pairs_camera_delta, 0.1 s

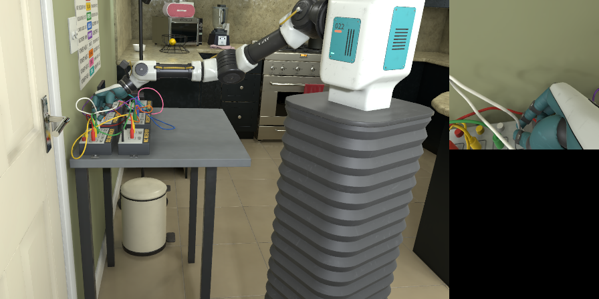R -438 -112 1403, -21 93 -29, -96 -15 23, 0, tips 15 39 124, 17 54 126, 6 44 67, -9 40 59, -21 40 54. Base. Camera 1338, 6 -94 -34

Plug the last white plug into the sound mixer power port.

position x=+2 y=+7 z=+5 rotation rx=+0.0 ry=+0.1 rz=-0.2 thumb thumb_x=+2 thumb_y=+23 thumb_z=-10 index index_x=+3 index_y=-22 index_z=-10 middle middle_x=+0 middle_y=+0 middle_z=-3 ring ring_x=+0 ring_y=+1 ring_z=-2 little little_x=+0 little_y=+1 little_z=-2 | base forward=+0 left=+0 turn_left=+0.0
